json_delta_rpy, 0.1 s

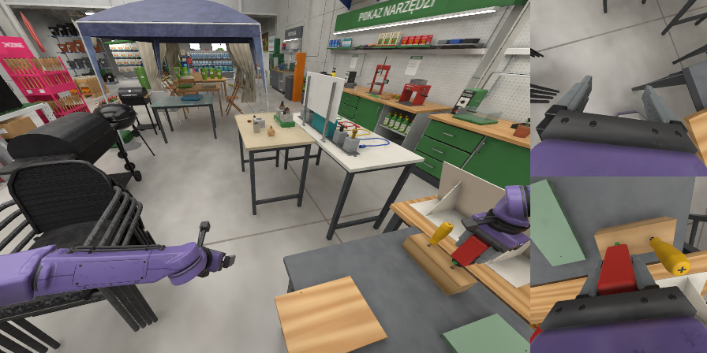R 451 -634 169, 1 -5 -100, 98 19 0, 46. L 474 160 99, 56 -14 -82, -25 -97 -1, 90. Base. Head 0 35. Camera 138 0 671, 82 0 -58, 0 -100 0

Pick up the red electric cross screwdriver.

{"right": {"grip": 0.38}}
